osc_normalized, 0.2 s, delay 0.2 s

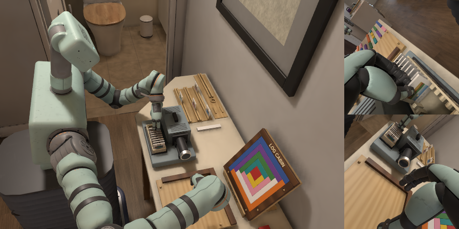R 442 -350 172, 0 0 -100, 18 98 0, 68, tips 13 -1 104, 18 80 105, 4 79 105. L 394 32 99, -1 -5 -100, 10 99 -5, 0, tips 14 -32 104, 18 -44 105, 3 -43 105. Base. Camera 206 -782 1013, 22 67 -71, 96 -26 5

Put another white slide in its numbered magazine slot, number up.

[0.000, 0.000, 0.000, 0.000, 0.000, 0.000, -0.70, 0.000, 0.000, 0.000, 0.000, 0.000, 0.000, 0.000, 0.000, 0.000, -0.001, 0.000, 0.003, 0.000, 0.000, 0.000, 0.91, -0.002, 0.016, 0.002, 0.001, -0.019, 0.001, -0.001, -0.017, 0.002, 0.000, 0.000, 0.000]
